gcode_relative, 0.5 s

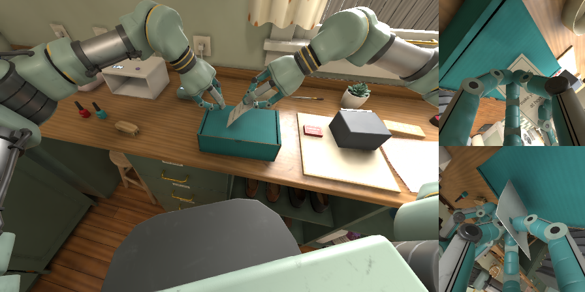R 476 -178 167, 25 65 -72, -94 -1 -34, 0, tips 0 -7 147, 7 5 145, -5 2 144. L 510 -101 139, 1 -51 -86, 82 -49 31, 0, tips 0 9 146, 6 -2 147, -7 -2 146. Base. Camera 102 -17 445, 63 -13 -77, -20 -98 0

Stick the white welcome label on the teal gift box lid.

T1 G91 G1 X-6.5 Y-15.8 Z-36.5
T2 G91 G1 X-10.8 Y-25.7 Z-25.6 A-0.2 B-0.1 C0.3 S0.0
